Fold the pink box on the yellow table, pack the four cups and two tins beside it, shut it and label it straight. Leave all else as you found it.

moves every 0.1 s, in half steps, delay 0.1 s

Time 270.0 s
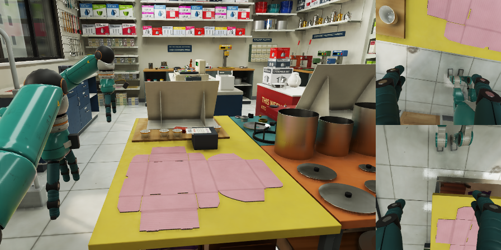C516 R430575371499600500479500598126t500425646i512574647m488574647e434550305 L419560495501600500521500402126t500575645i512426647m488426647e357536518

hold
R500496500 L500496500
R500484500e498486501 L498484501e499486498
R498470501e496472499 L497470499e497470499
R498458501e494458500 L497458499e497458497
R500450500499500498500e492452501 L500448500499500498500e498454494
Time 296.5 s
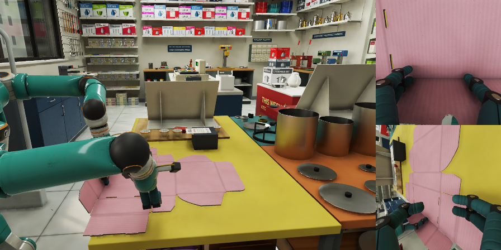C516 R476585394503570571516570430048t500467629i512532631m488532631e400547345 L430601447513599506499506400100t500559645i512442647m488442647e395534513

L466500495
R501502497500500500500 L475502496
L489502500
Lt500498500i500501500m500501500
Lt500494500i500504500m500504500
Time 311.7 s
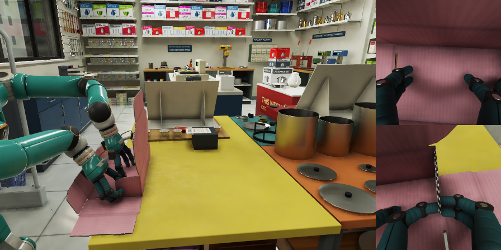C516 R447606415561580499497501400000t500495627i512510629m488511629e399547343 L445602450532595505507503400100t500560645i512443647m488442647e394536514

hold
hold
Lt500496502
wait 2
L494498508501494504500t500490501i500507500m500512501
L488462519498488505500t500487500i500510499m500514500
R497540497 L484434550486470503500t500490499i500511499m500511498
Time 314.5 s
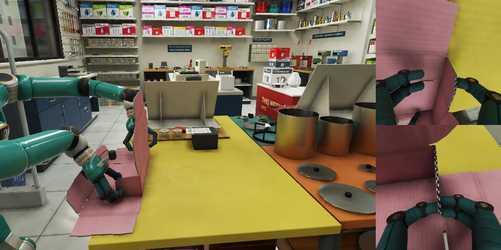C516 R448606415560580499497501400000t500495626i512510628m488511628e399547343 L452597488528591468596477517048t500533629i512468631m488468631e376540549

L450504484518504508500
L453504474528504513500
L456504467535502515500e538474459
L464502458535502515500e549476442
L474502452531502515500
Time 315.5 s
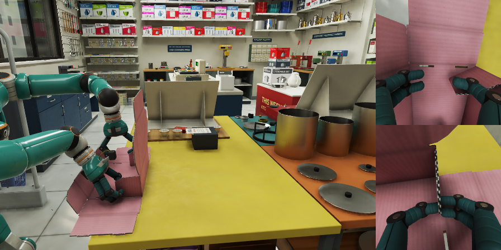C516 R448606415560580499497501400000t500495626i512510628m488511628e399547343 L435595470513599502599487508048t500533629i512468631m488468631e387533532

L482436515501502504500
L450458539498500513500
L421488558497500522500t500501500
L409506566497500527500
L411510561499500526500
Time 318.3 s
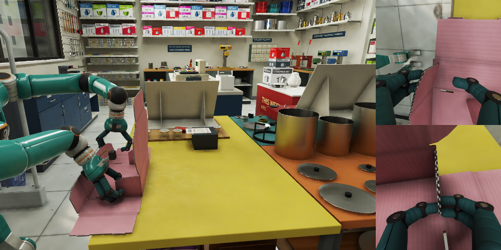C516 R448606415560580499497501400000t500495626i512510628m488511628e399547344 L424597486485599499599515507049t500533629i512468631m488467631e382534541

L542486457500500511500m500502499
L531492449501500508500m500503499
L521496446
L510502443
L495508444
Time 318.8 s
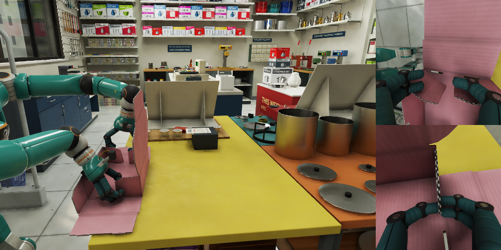C516 R448607415560580499497501400000t500495626i512510628m488511628e399547343 L433593475476597498597524506048t500533630i512468631m488468630e391534525

L483516447500500500500
L484508461
L500474494
L517442517
L523428530500500500500
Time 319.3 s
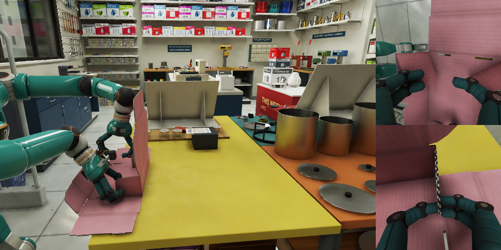C516 R448607415560580499497501400000t500495626i512510628m488511628e399547344 L430592464476597499597524506048t500533629i512468631m488469630e393534519

L516436539501500491500m500499501
L497462550503500471500
L479484561504500458500
L470496566504500452500
L467502569503500448500
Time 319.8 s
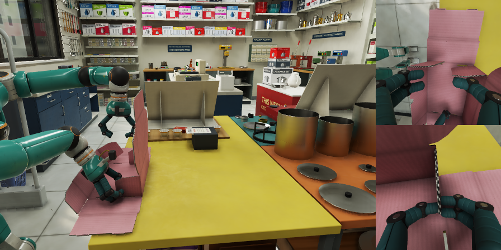C516 R448607415560580499497501400000t500495626i512510628m488511628e399547344 L431578477496600500600504506048t500533629i512468631m488468631e386525534

L465512574503500444500e405486608
L463540581504500446500
L463568586503502450500
L466584584504502452500
L474576569503502461500
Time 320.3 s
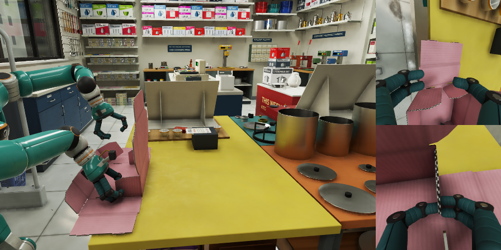C516 R448607415560580499497501400000t500495626i512510628m488511628e399547343 L422586498546589503588454506048t500533629i512468631m488468631e360525562

L486544537501502480500
hold
hold
L504502501500500500500
hold
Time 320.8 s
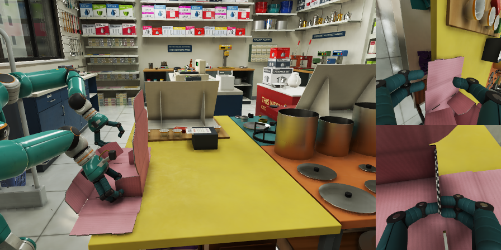C516 R448607415560580499497501400000t500495626i512510628m488511628e399547343 L418595508561579504579439505048t500533629i512468631m488468631e348529569

hold
L506532500
L509560501
L514562503e516532492
L520552503e516524492
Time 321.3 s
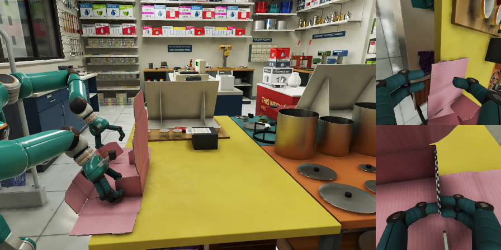C516 R448607415560580499497501400000t500495626i512510628m488511628e399547344 L419601508561579504579438505048t500533629i512468631m488468631e349533568

L535530502
L546508503
L544484503
L535466502
L528448501
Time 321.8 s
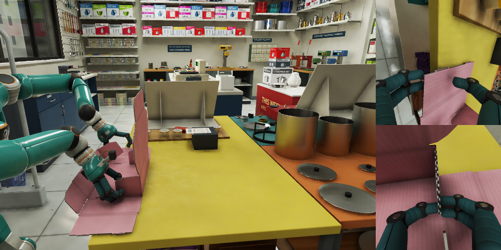C516 R448607415560580499497501400000t500495626i512510628m488511628e399547344 L428607509561579503579438505048t500533629i512468631m488468631e354536566

R497538497500502506500 L522436496
R499528496500502513500 L517430490m500500499e505462496
R501516497499500520500 L512430485
R501504497497500522500 L509432478501500502500
R504494499499500520500 L506434470
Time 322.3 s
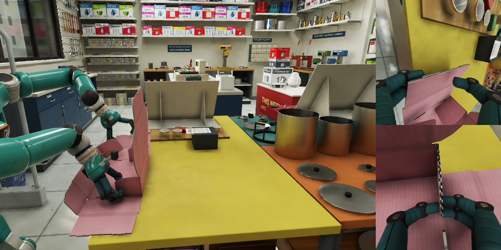C516 R447606415555584499497501400000t500495627i512510628m488510629e400546344 L433589507562579503579438505049t500533630i512468631m488467631e355528565

R503494501500500511500 L506438462499500504500m500502499
R502500499499500504500 L505442454
L507454442499498509500e549478464
L508468438500498511500m500503500
L507482459
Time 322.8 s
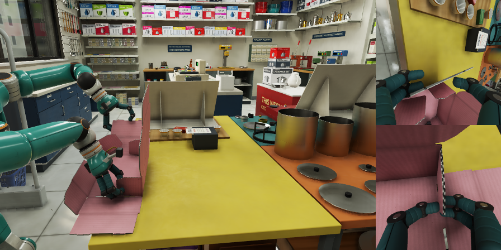C516 R448605415547588499496501400000t500494628i512510629m488509630e400544344 L434572496558581504581442504049t500534629i512468631m488466630e363522559

R500510500498500501500 L503498484499498503500t500499500
R498522501497500492500 L501504497m500504499
R496534499499500485500
R496542499501500485500 Lm500505499
R495544498500500487500 Lt500499501m500506498
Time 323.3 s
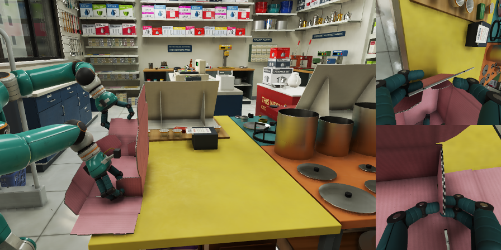C516 R448606415553585499496501400000t500494628i512511629m488509629e400545344 L434570491557582504582443503050t500533629i512468631m488465631e368520555

R495542498
Lm500507498
hold
Lt500498502
R495536498496500508500 Lm500507497
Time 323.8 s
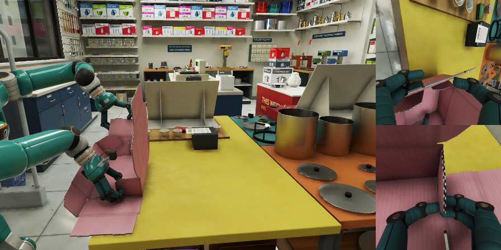C516 R448606415560580500496503400000t500494626i512511629m488510628e399547343 L434570491557582504582443503050t500534629i512468631m488466631e368521555

R503510497494500532500e507494514 Lm500508497
R508484497492498554500e516474526
R509478501495498540500
R503494503500498513500 Lm500506498
R496518499500500487500 Lt500498500
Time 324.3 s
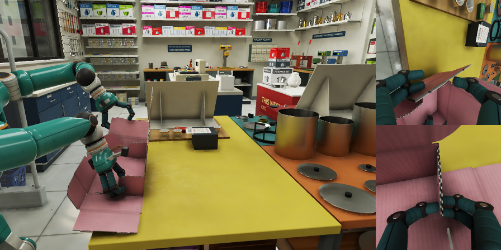C516 R449604415537593497496499400000t500494628i512510629m488509629e402543347 L434570491557582504582443504048t500534631i512468631m488470630e368521555

R491538499500500470500 Lm500504499
R489546500501500468500
R489548500501500474500 Lm500505498
R490542497499498485500
hold
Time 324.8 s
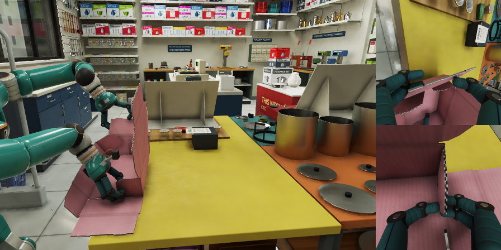C516 R448606415558581499496502400000t500494627i512511629m488510628e399548344 L434570491557582504582443503048t500533630i512468631m488468631e368521555

Lt500499501
Lm500506497
R492540496498500505500
L501500502497496491500
L498500505496496478500t500498501
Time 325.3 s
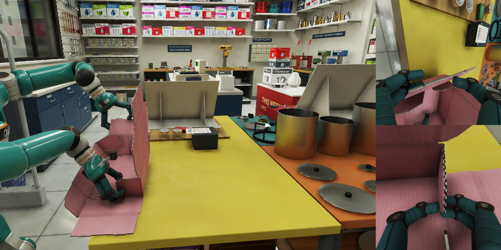C516 R448606415560580500496502400000t500494627i512511629m488510628e399548343 L434570491558581504581442503048t500533630i512468631m488468631e368521556

L499506509497496480500t500498501
L500512511499496485500
L500514513
L498518513499498498500
L499520515497498499500t500498500m500504499
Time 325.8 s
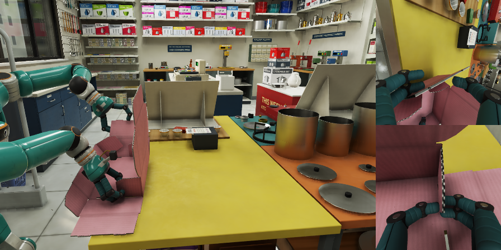C516 R448607415560580500496502400000t500494627i512511629m488510628e399548343 L433572494570571504571430505048t500533632i512468631m488469630e363524559

R492540496 L500518513t500499500
L500510506m500503499
L501504502500500500500
L503502501m500502500
hold
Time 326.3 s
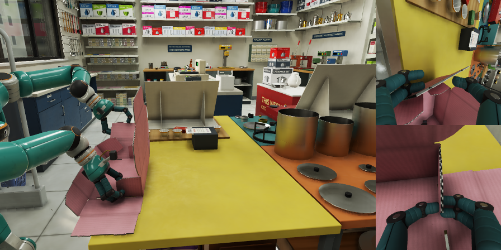C516 R448607415560580499497502400000t500494627i512510629m488510627e399548343 L433575496571571504570429505047t500533632i512468631m488469630e361525561

L504498499
L504486499t500500499
R492538496 L505474496500500500500t500501500
R494528496499500509500 L504468494501500497500m500502499
R495516498497500514500 L506470492t500500499
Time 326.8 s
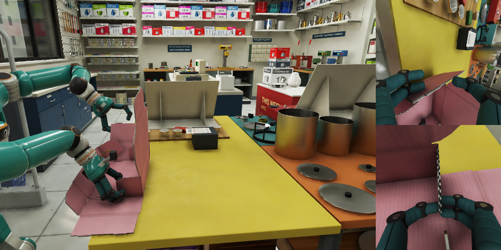C516 R448607415559581499497502400000t500494627i512510629m488510628e399548343 L433571495571570504570429505047t500533632i512468631m488470630e361524561

R497506497498500513500 L503474486t500500498
R497498499500500511500 L502480482m500499500
R499498498500500506500 L503484478e519488483
L504488475501500502500
L501494474
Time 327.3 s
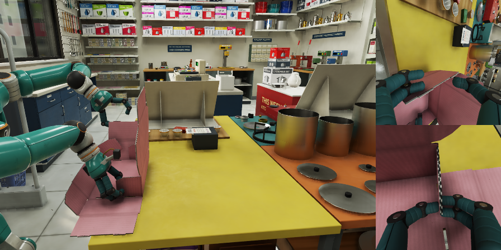C516 R448606415552586499497501400000t500494628i512509629m488509629e400546344 L434565491572570504570428504048t500533630i512468631m488469630e364521559

L502496476499500503500
L502498487m500499501
R500506500 L501502496
R500516500499500496500
R498526501499500492500
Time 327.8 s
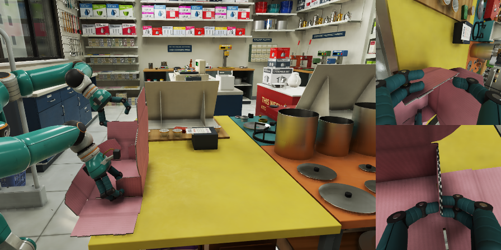C516 R448606415552585499497501400000t500494628i512509629m488509629e400546344 L434564487571571504571429505048t500533630i512468631m488468631e368521555

R497530499500500489500
R496538499499500492500
R496540499
hold
Rm500489497
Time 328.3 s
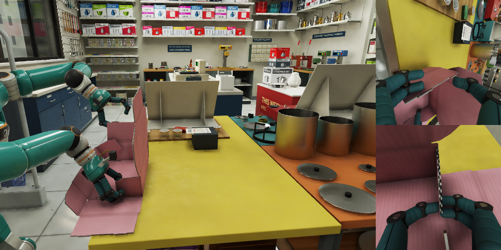C516 R448607415560580499497501400000t500494627i512510629m488510627e399548344 L433564487571571504571429505048t500533630i512468631m488468631e368521555

hold
Lm500500499
hold
L504498501
hold
L504498501m500501500
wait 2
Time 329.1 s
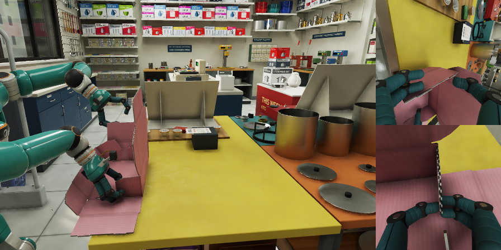C516 R448607415559581499497501400000t500494627i512510629m488510627e399548344 L434564487571571504571429505049t500533630i512468631m488467630e368521555

hold
L495520498497496510500t500503506i500491512m500491513
L485538495495494517500t500511514i500486516m500483518
L483544493496494518500t500514514m500483516
L483544493495494517500i500493506m500489509
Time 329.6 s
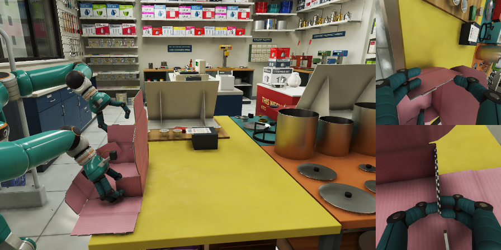C516 R448607415559581498497500400000t500494627i512509629m488510627e399548344 L431569487565576505576435508067t500540639i512457643m488455645e369522555

L483538493494496513500m500494504
L480530492493498511500
L480524492492496507500m500498500e497502503
L482522492491496505500t500501500m500500499
L482520492491498505500t500493500i500507500m500493498
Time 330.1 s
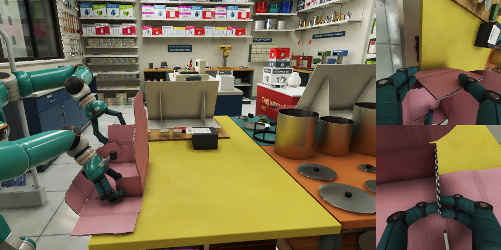C516 R448607415559581498497500400000t500494627i512509629m488510627e399548344 L425578485557582502581443515082t500548645i512452647m488447650e369525555

L480520492493498505500t500481499i500515499m500504499
L482518492493498505500t500471496i500522498m500514500
L483518489491498505500i500517498m500518499
L483518489491498505500t500519501i500487501m500502497
L486518490492498507500t500532502
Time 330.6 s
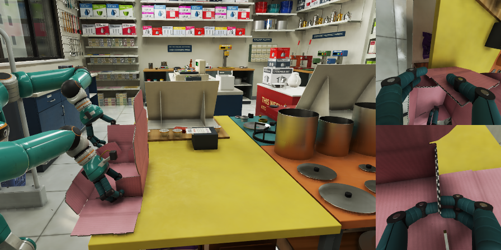C516 R448607415559581498497500400000t500494627i512509629m488510627e399548344 L419582482553585496583448521040t500523642i512472645m488459649e368527556

L486518490492498507500t500535501m500493498
L487518488494498506500t500522498
L495514480493498505500t500512498
L501512474494500502500t500505499
L512508474496500501500t500499500
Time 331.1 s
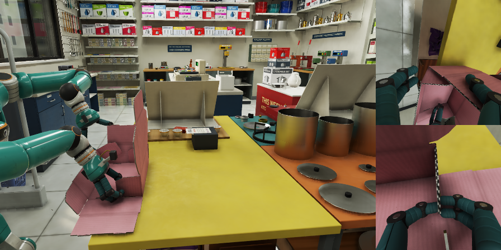C516 R448607415559581498497500400000t500494627i512509629m488510627e399548344 L415586478549587491585454526094t500563644i512452647m488452647e369530556

L522504477t500494501
L535498485502500499500t500492502
L545494495504498499500t500491502e519492481
L548494498506498500500t500491501
L546494498506500500500t500493501
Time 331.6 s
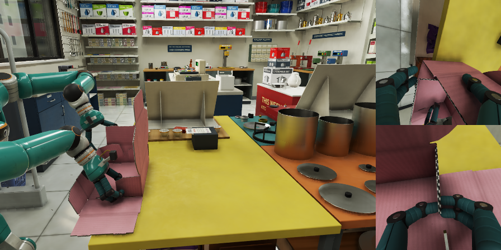C516 R448607415559581498497500400000t500494627i512510629m488510627e399548344 L422586474550587493584454527086t500554645i512452647m488451646e374531551

L531498497504500499500t500495500
Lt500497500m500502500
L508500497
Lm500503501
L507502495502502499500
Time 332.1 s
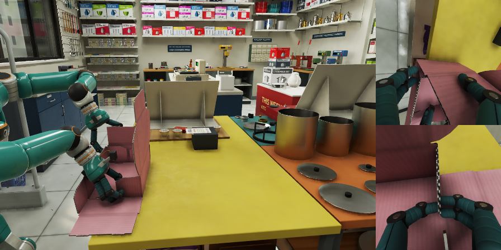C516 R448607415559581498497500400000t500494627i512510629m488510627e399548344 L426585474550587495584453526079t500548645i512452647m488450646e376531548

L512506481514504497500m500504500
L517512464526506495500t500501500m500504500
L514518457525506498500
L512522455516508503500
L514524461507508519500
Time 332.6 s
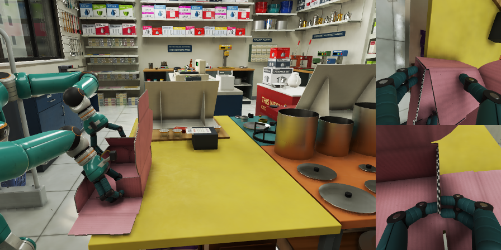C516 R448607415559581498496500400000t500494627i512510629m488510627e399548344 L428587468552585507584448517081t500550645i512452647m488451646e383532539

L518522472499508539500
L518512485494508553500
L516500496492510562500t500497501m500504500
L514488503492510567500t500496501
L511482507494512566500
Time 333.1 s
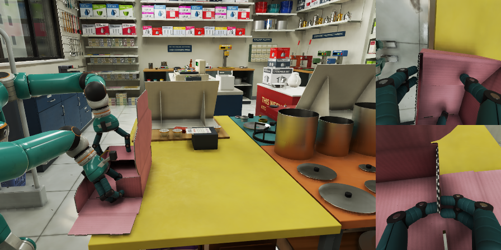C516 R448607415559580498496501400000t500494627i512510629m488510627e399548344 L431588463513599503599486510081t500551645i512452647m488453647e389532530

L508486510498522554500t500496501
L505492513503532537500
L504498518507546521500m500499500
L504504522508558506500t500497500m500498500
L504506524510564499500m500497500e499470498
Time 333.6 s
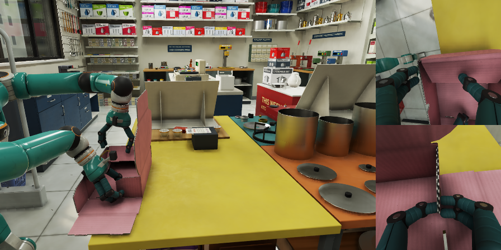C516 R448607415559580498496501400000t500494627i512510629m488510626e399548344 L431584466481598508596520480078t500548646i512452647m488454647e393531518

L505506526511564494500t500499500e498466505
L510508522504562488500e491482522
L514510521498560482500
L517512517494560479500
L519512517494558479500t500501500
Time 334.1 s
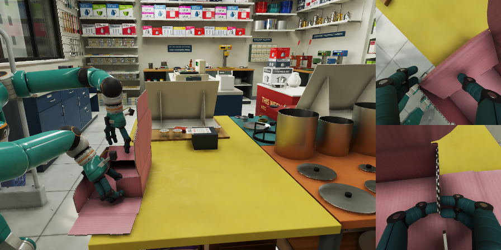C516 R448607415559580498496501400000t500494627i512510629m488510626e399548344 L433586472503598517570510429078t500547646i512452647m488452647e391525523

L519512517494558479500t500502499e476512553
L519512517494558479500e471516557
L519512517494558479500t500502499
L518510515494554479500t500502500
L512508510497534486500
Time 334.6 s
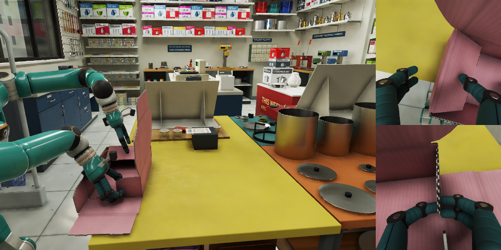C516 R448607415559580498496501400000t500494627i512510629m488510626e399548344 L438588476531595502522495403080t500549645i512452647m488452647e384528538

hold
hold
Lt500498501
L504506501501500502500t500494501i500504500m500504500
L508508497498504501500t500488493i500511489m500512489
L511510496496508499500t500487490i500511489
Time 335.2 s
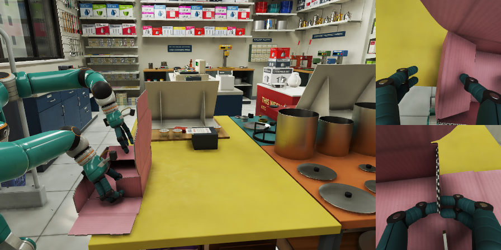C516 R448607415559580498496501400000t500494627i512510629m488510626e399549344 L439588477535594498512494401081t500550645i512453647m488452647e381529542

L514512497495510498500t500489490i500512486m500512486
L516512496495510498500t500488489i500504493m500504493
L515510495496510499500i500504495m500504495
L514510493496508499500t500492497i500499500m500500501
L513512493497506499500t500495505i500505499m500505499
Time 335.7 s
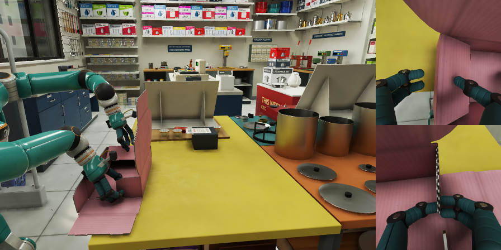C516 R448607415559580498496501400000t500494627i512510629m488510626e399549344 L442589475536593490502488401049t500534632i512468632m488468632e381531543

L513514493t500490503i500510496m500510496
L512516492t500495503i500508497m500508496
L510516492t500498499i500506498m500505498
L513516493t500504495i500495501m500494501
L512518492503498501500t500505495m500494502
